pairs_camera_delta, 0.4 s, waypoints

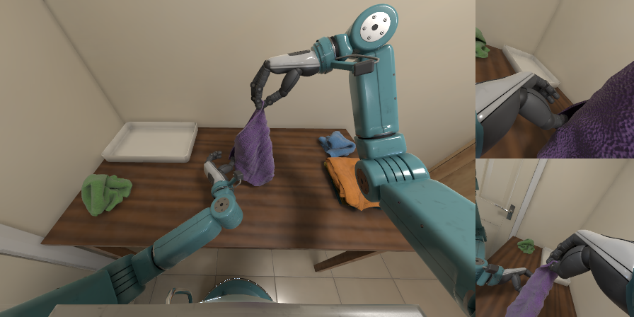R 58 -128 379, -42 70 57, -89 -44 -11, 0, tips 12 46 122, 22 52 124, 3 56 125. L -44 -5 575, 39 -49 78, 91 31 -27, 39, tips 15 -20 124, 21 -74 126, 4 -74 125. Base. Head 0 49. Camera 1353, 0 -66 -75

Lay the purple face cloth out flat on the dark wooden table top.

R: position x=+0 y=+0 z=+0 rotation rx=+0.0 ry=+0.0 rz=-0.1 thumb thumb_x=+8 thumb_y=+29 thumb_z=-17 index index_x=-3 index_y=-20 index_z=-11 middle middle_x=+1 middle_y=-13 middle_z=-6 | L: position x=+4 y=-3 z=-1 grip=-22 thumb thumb_x=+2 thumb_y=-18 thumb_z=-3 index index_x=+0 index_y=+12 index_z=-2 middle middle_x=+0 middle_y=+7 middle_z=-1 | base forward=+0 left=+0 turn_left=+0.0 | head pan=+0.1 tilt=+0.0
